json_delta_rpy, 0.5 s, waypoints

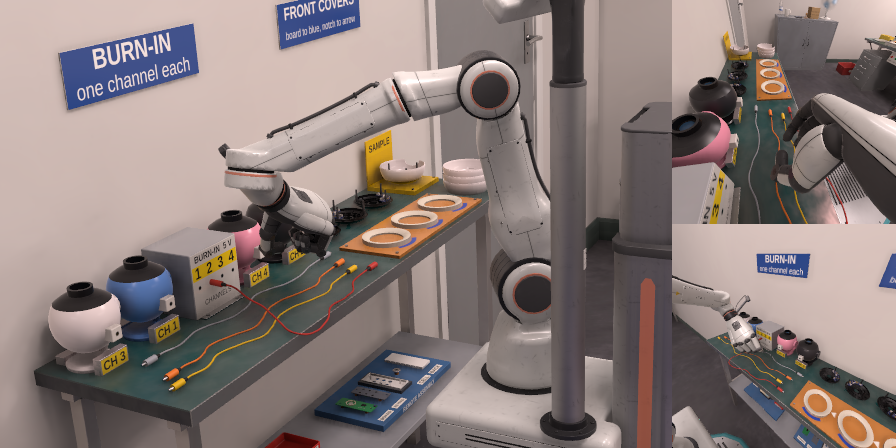R 521 50 897, 43 -22 -88, -48 -88 -1, 9, tips 25 45 154, 25 89 156, 9 61 105, -14 56 92, -30 57 83. Base. Camera -493 1557 1537, 49 -82 -31, -87 -49 -7

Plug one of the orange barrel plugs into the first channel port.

{"arm": {"position": {"x": -12.4, "y": -131.5, "z": -29.0}, "rotation": {"roll": 0.6, "pitch": 2.2, "yaw": -34.1}, "thumb": {"thumb_x": 0.1, "thumb_y": -0.5, "thumb_z": 0.0}, "index": {"index_x": -0.3, "index_y": 0.0, "index_z": -0.3}, "middle": {"middle_x": -0.1, "middle_y": 0.3, "middle_z": 0.0}, "ring": {"ring_x": -0.1, "ring_y": 1.0, "ring_z": 1.8}, "little": {"little_x": 0.5, "little_y": -0.5, "little_z": 0.8}}, "base": {"forward": 0.2, "left": 0.0, "turn_left": 0.0}}
